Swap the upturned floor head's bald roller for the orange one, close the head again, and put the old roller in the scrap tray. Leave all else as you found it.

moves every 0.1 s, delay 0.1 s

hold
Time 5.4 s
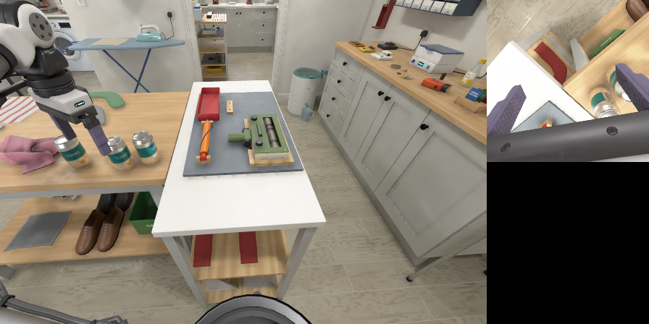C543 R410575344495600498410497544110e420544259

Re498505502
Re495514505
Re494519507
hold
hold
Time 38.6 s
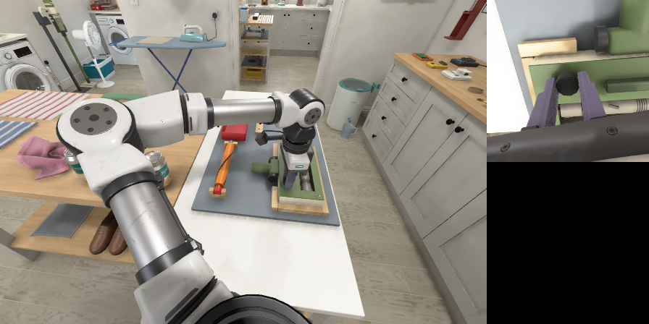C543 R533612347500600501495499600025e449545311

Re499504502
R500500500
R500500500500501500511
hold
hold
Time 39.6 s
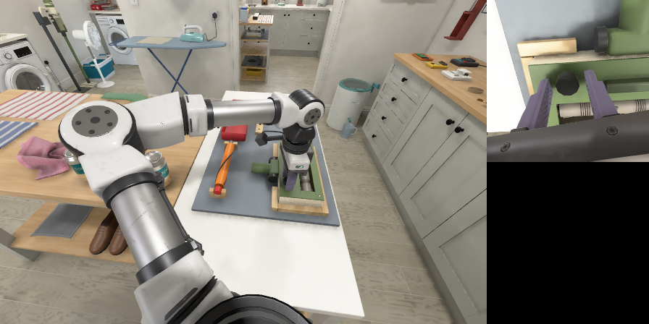C543 R533612347500600502501498600040e449547312

R500497501514542502500
R500496501517545504500
R500497501519544507500
R500499502520543510500
R500500502520543513493e489506492
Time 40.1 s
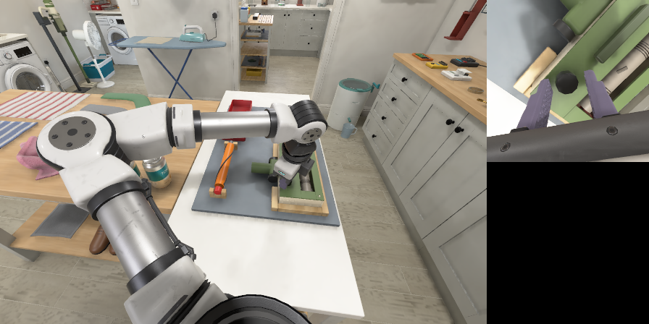C543 R533610348504596527569478569040e443548307

R500501501519542516500e488515496
R500502501518539517500
R500503501514532516500
R500503500509525514500
R500503500504514508500
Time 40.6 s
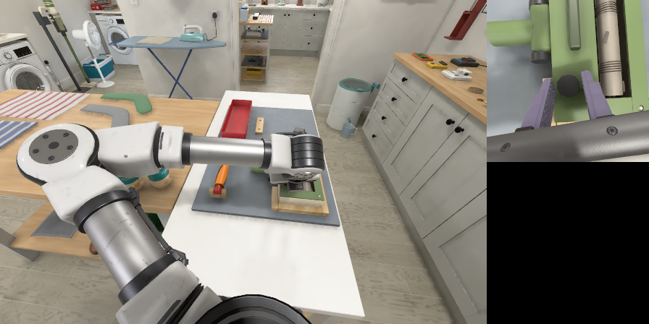C543 R533611348509584553600492496033e438550304

R500501501501504503467
R500500500
hold
hold
hold
R500496500
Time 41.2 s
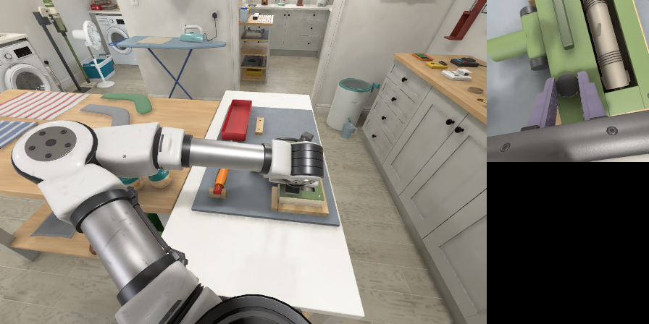C543 R533611348509583555599500484025e439549303

R500493500
R500494500
hold
hold
hold
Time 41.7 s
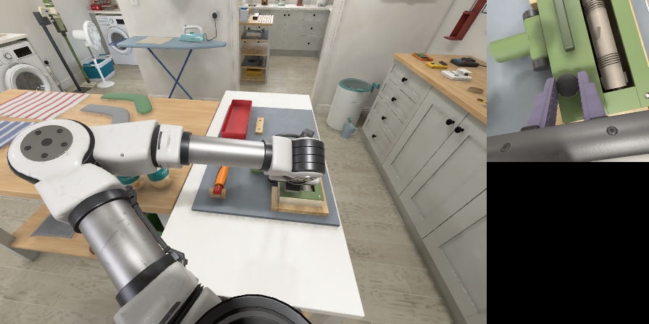C543 R533609348509583555599500484025e439548303

R499492504
R498485510
R495488526
R493495542
R492499550
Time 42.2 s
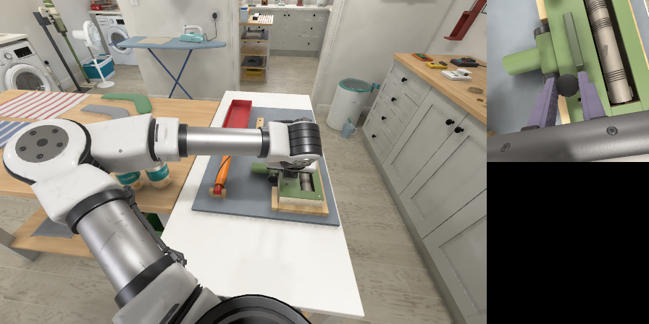C543 R532605357509583555599500484025e438548302

R491500551501499499500
R490500552
R491499552
R491499552
R492500552500499500500
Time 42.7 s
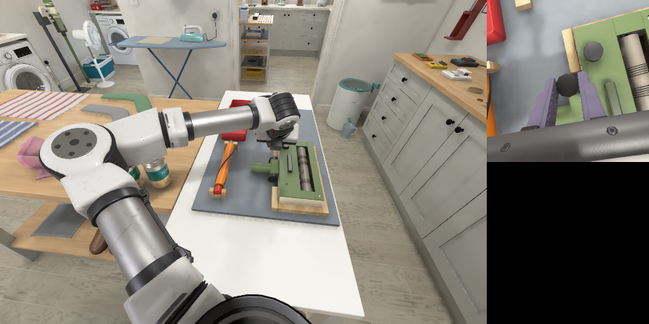C543 R527605385509583555599499485025e441553308

R491500552
R491499552
R491499552
R492500552501499500500
R492502551
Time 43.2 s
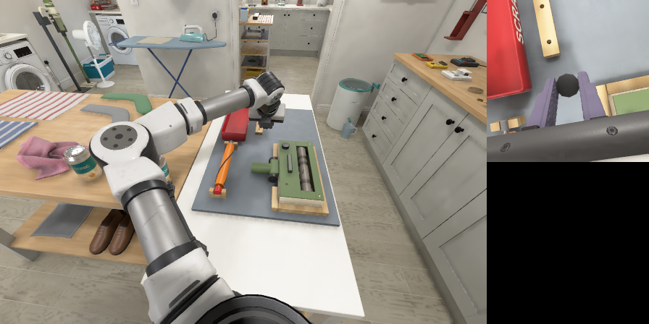C543 R522605413508583555599499486025e450558317

R492506548
R494514537501499500500
R496521524
R498523512
R500520505
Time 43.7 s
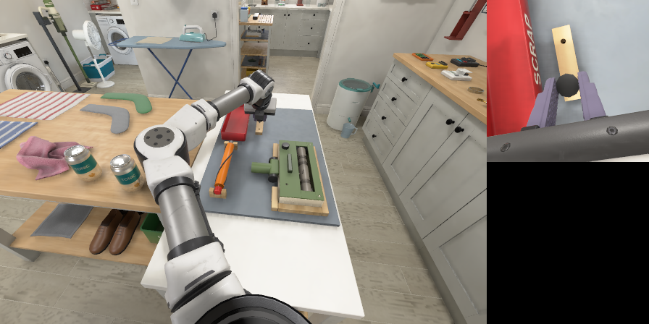C543 R519612433507583555599500487025e461565326

R500512501
R500504500
hold
hold
R500505500
R501509499
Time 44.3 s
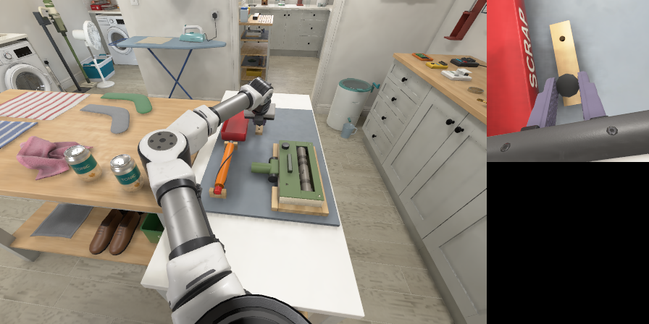C543 R519616433507583556599500487025e462568327

R501510499
R500509500
R500508500
R500507500
hold
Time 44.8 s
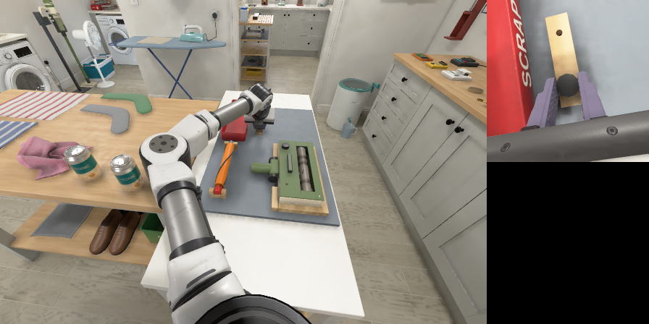C543 R519621433507583556599500487025e461570327

hold
hold
R500503500500500500511
hold
hold
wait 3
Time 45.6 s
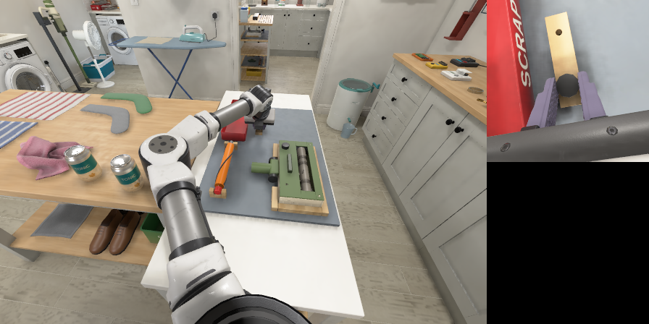C543 R519621433507582556599500487025e461571327

hold
hold
R499499501
R500489500
R501479499500502501500
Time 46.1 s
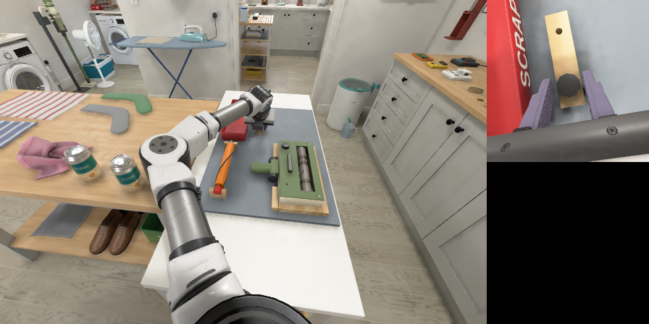C543 R519622433507583556599500487036e461571327

R503471495499511507500
R504468490497522515500
R506474486496533521500
R508484483495542525500
R510491480495547526500
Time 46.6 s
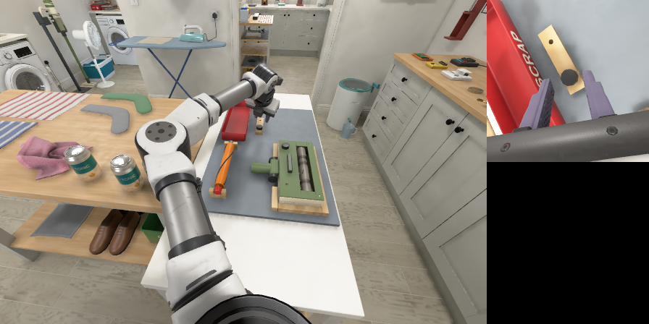C543 R521607429507587550584522450036e463562326

R510494479495548525500
R510498478494549524500
R510499478494550523500
R510500478494550520500
R510500478494551518500
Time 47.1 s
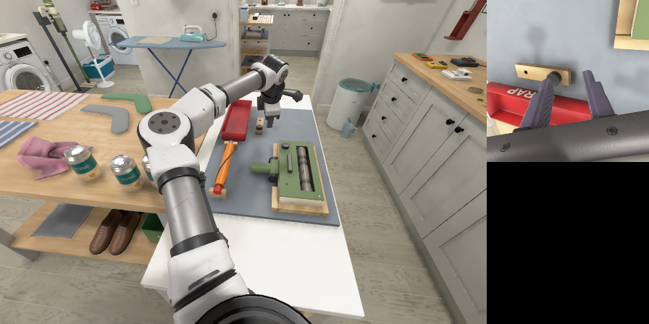C543 R526605417505594535497535406036e465557326

R510500478494552517500
R510500478493552516500
R510499478493552514500
R510499478493552512500
R510499478493553510500
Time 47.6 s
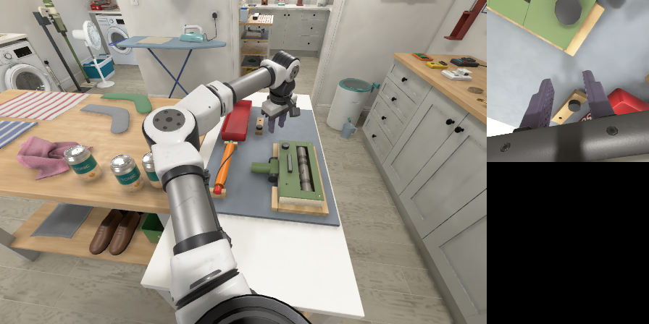C543 R532605405503598519413512452036e468556327

R510500478493554508500
R510500478492554507500
R510499479492552505500
R509499481494542503500
R507499485496530502500
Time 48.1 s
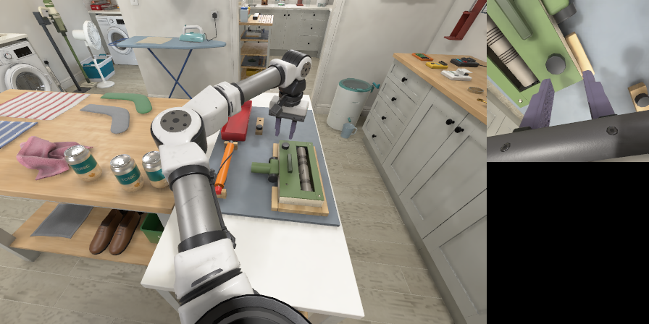C543 R537604393501600503411499545036e471557328

R504499491497516501500
hold
R500500500500501500500
hold
hold
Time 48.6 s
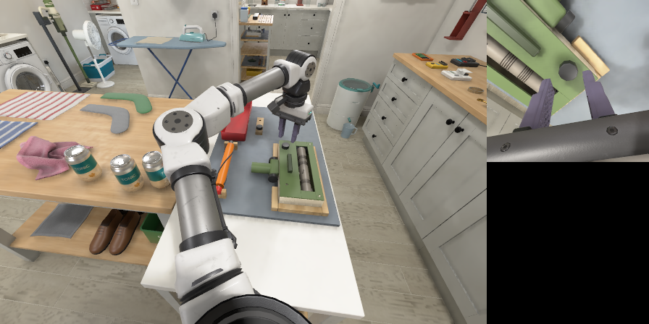C543 R538604389500600500422500563036e471558329

R499507500500499500500
R499514500
R499517500
R500516500500499500500
R500513500
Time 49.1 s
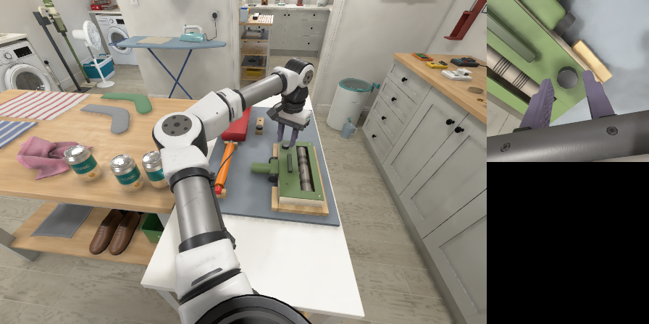C543 R538610389500600500422500562036e470560329

R500509500
R500505500
hold
hold
R500500500499500500464
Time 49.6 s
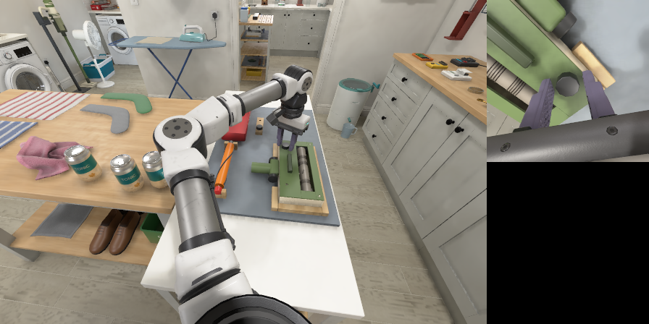C543 R538613389500600500421500562036e470562329

hold
R500500500500500500500
hold
hold
hold
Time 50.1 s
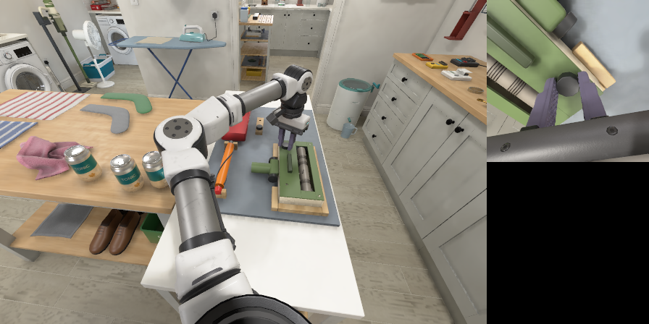C543 R538613389500600500421500562025e470562329

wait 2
R500500501500493500500
R500500501500482500500
R500500501500465500500
R500499501500450500500
R500499501500443500500
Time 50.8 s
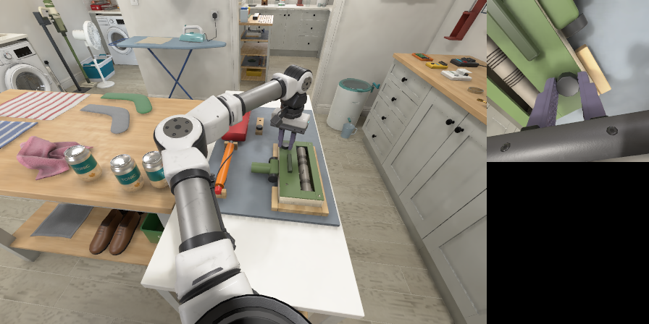C543 R538613389500600500407500538025e470562329

R500499501500442500500
R500499500500441500500
R500499501500441500500
R500499501500442500500
R500499501500442500500
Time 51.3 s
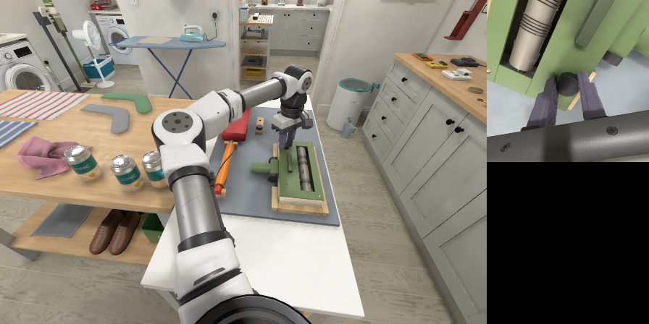C543 R538613389500600500423500436025e470558328

R500499500499441500500
R500499500499442500500
R500499500499442501500
R500499500499442501500
R500499500499442500500
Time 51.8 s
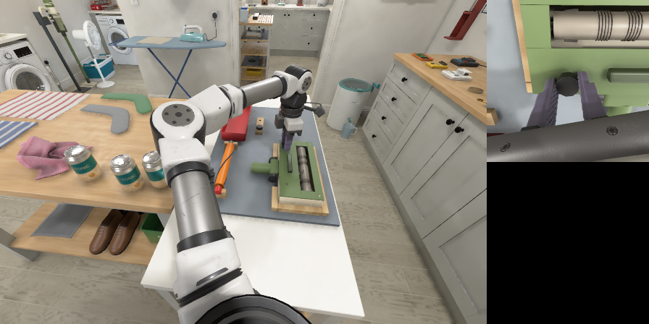C543 R538613389500600500522500402025e471554327

R500499500500442500500
R500499500500442500500
R500499500500442500500e501499500
R500499500499442500500
R500500500499442500500e501498500
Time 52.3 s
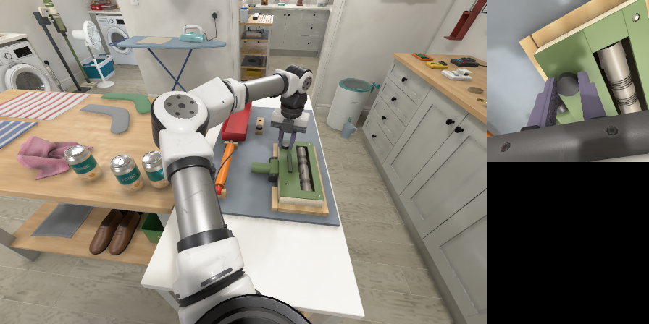C543 R538613390500600500597500475025e472550326

R500500500500442500500e499502501
R500499500500442500500
R500499500500442500500e501499500
R500499500500441500500e499503501
R500499500500441500500
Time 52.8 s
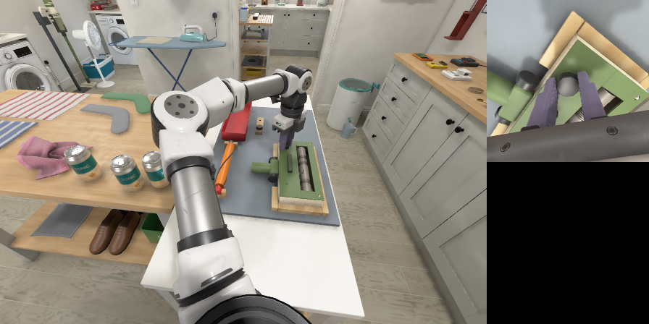C543 R538613389500600500567500574025e472549326

R500499500499442500500
R500499500499442500500
R500499500499447500510
R500500500499474500507
R500500500499505500500
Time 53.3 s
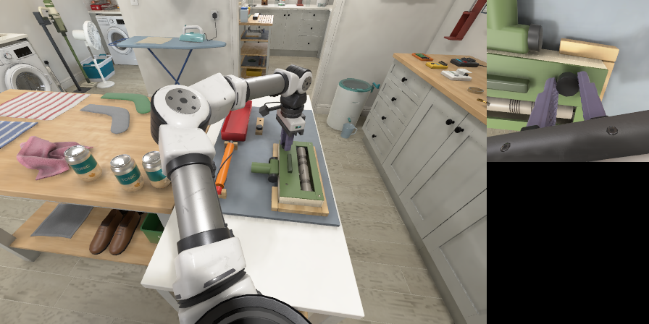C543 R538613389500600500467500594025e474546325

R500500500500533500500
R500500500500551500500
R500500500500558500500
R500500500500559500500
R500500500500559500500
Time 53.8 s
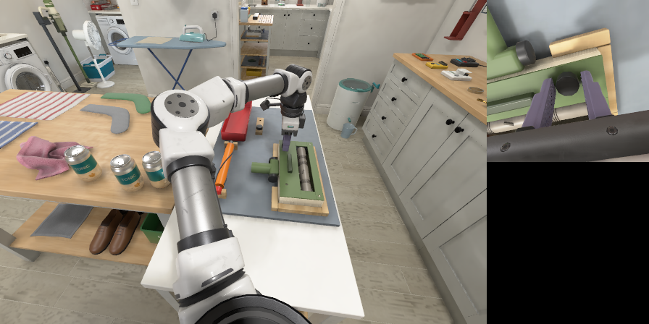C543 R538613390500600500527500596032e473549326

R500500500501559500500
R500501500501560500500
R500500500500560500500
R500500500500559500500
R500500500500559500500
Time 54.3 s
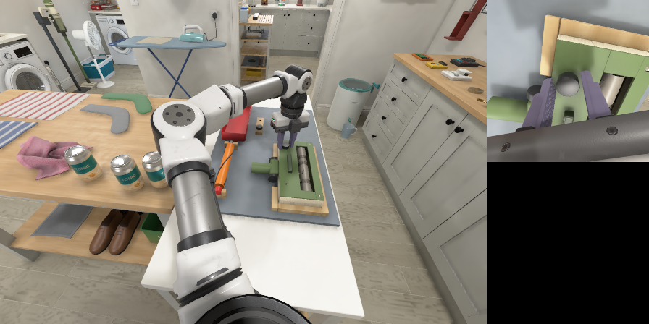C543 R538613390500600500598500518032e471555328

R499500500500560500500
R500500500500560500500
R500500500500559499500
R500500500500559499500
R500500500501559500500
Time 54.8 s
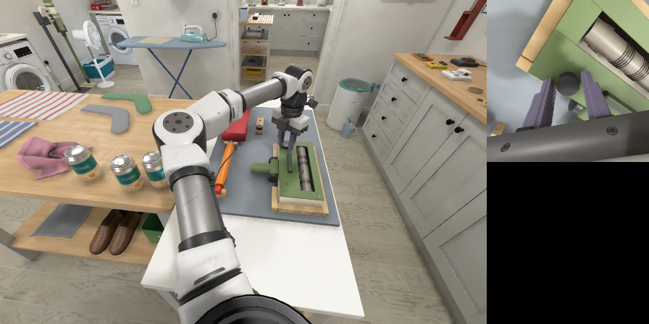C543 R538613389500600500559500419032e470559329

R500500500501559500500
R500500500500560500500
R500500500500560500500
R500500500500559500500
R500501500500559500500
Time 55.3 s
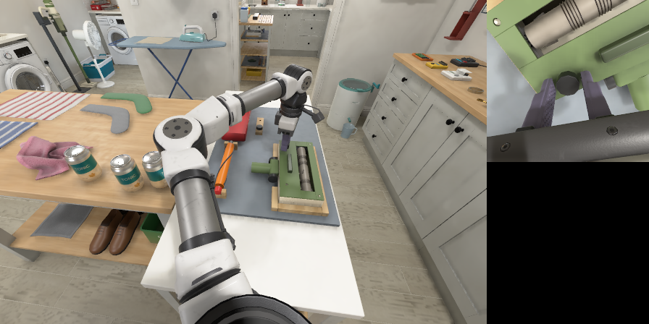C543 R538613390500600500452500412032e470563329

R500500500500560500500
R500500500500560500500
R500500500500559500500
R500500500500554500468
R500500500500527500500
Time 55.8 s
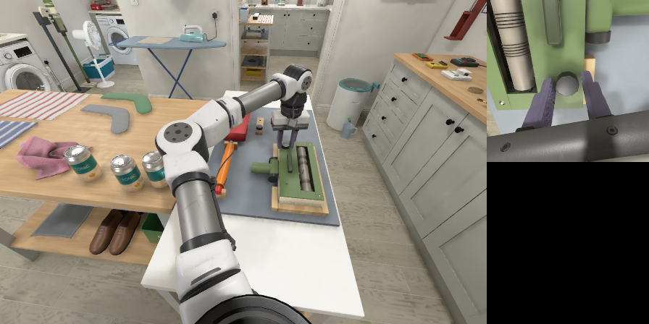C543 R538613390500600500400500504032e470565330

R500500500500495500500
R500500500500467500500
R500500500500449500500
R500500500500442500500
R500500500500441500500
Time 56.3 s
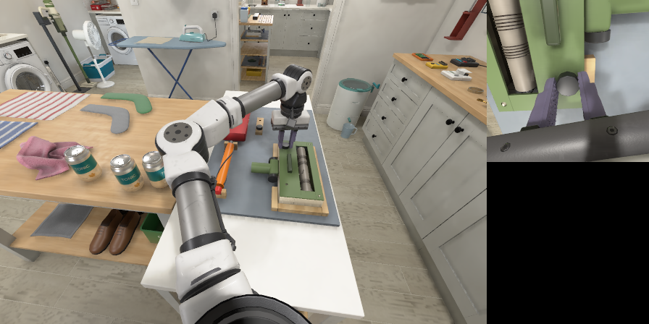C543 R538613390500600500401500485025e470565330

R500500500500441500500
R500500500500441500500
R500500500499440500500
R500500500499440500500
R500500500499441501500
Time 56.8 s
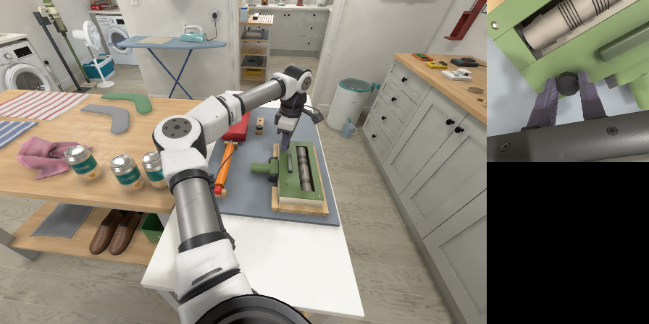C543 R538613390500600500470500405025e470562329

R500500500499441501500
R500500500499440500500e501498500
R500500500500440500500
R500500500500441500500
R500500500499441500500
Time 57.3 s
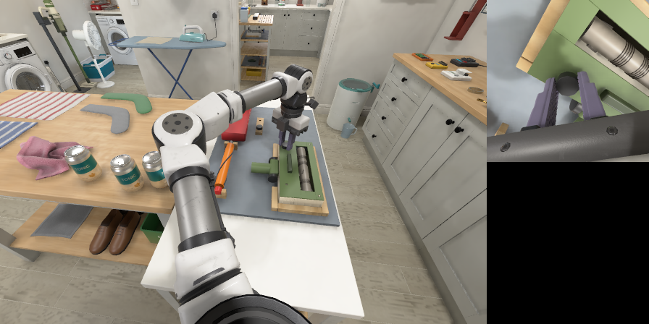C543 R538613389500600500573500432025e470559329

R500500500499440500500
R500500500500440500500
R500500500500441500500
R500500500500441500500
R500500500500440500500
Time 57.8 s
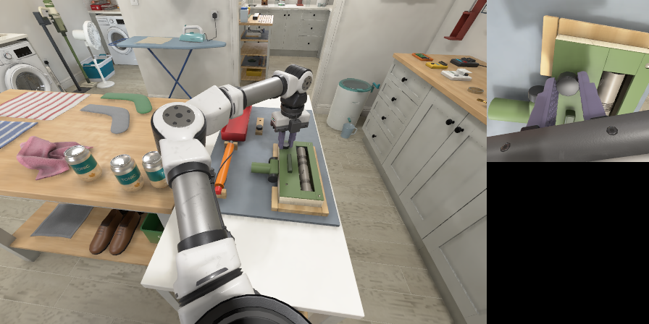C543 R538613389500600500593500536025e471554328

R500500500500440500500
R500500500500441500500
R500500500500441500500
R500500500499440500500
R500500500499444500500
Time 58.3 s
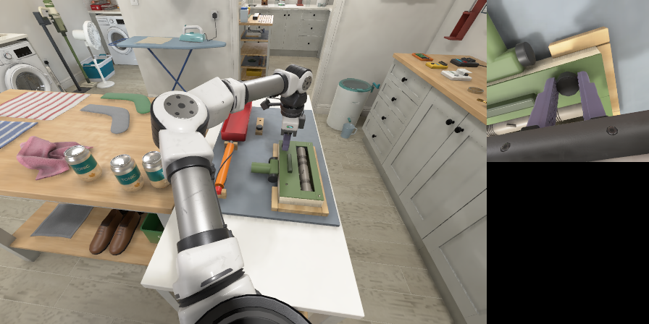C543 R538613389500600500509500600025e473548326

R500500500499466500500
R500500500499488500500
hold
hold
R500500500500508500510
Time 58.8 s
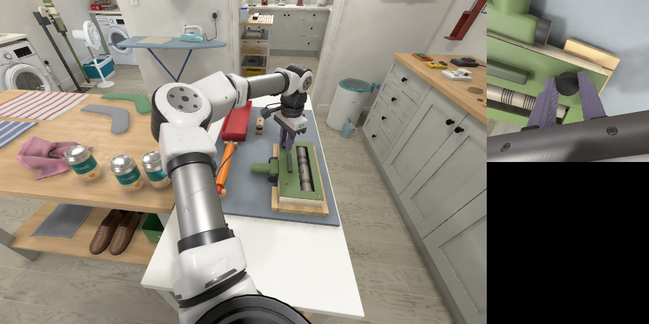C543 R538613390500600500456500590025e474545325

R500500500500518500507
R500500500500535500500
R500500500500551500500
R500500500500558500500
R500500500500559500500
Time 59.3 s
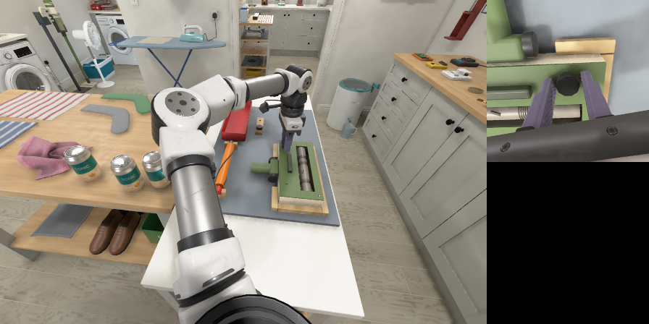C543 R538613389500600500505500600032e473548326

R500500500500559500500
R500500500500559500500
R500500500500560500500
R500500500500560500500
R500500500501559499500
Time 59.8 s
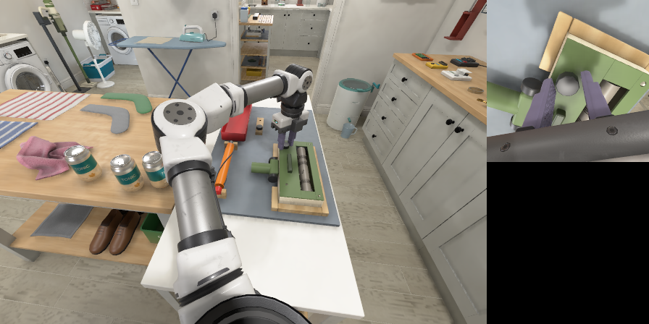C543 R538613389500600500592500539032e472554328

R500500500500559499500
R500500500500560500500
R500500500500560500500
R500500500500559500500
R500500500500559500500
